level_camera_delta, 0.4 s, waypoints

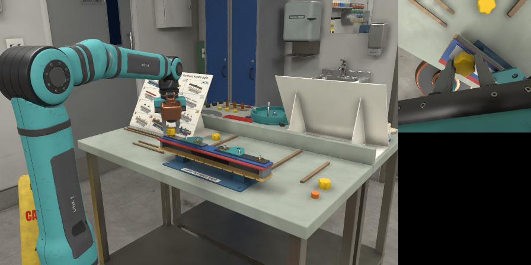R -111 368 1223, 0 100 0, 99 0 13, 35. Base. Camera 477, -1 30 96, 100 3 0

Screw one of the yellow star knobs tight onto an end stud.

R500500500500539500465 B500500500
